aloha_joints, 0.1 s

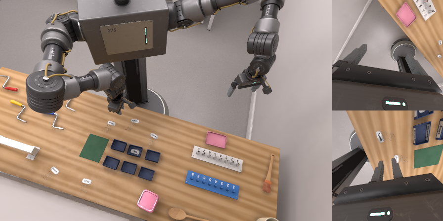R joints 107 8 -113 136 -64 -3 -26, 341 -102 142, 0 0 -100, 86 -51 0, 23. L joints -29 132 23 113 -63 27 139, 442 452 292, 0 0 -100, 0 -100 0, 110. Torso joints 770. Base. Camera 843 -49 1100, -42 16 -89, 24 97 6
[-0.502, 2.300, 0.394, 1.977, -1.095, 0.478, 2.423, 1.00, 1.859, 0.145, -1.971, 2.372, -1.120, -0.044, -0.450, 0.21, 0.770, 0.000, 0.000, 0.000]

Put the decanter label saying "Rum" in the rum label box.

[-0.498, 2.298, 0.394, 1.981, -1.096, 0.478, 2.425, 1.00, 1.860, 0.145, -1.970, 2.373, -1.121, -0.043, -0.449, 0.21, 0.770, 0.000, 0.000, 0.091]
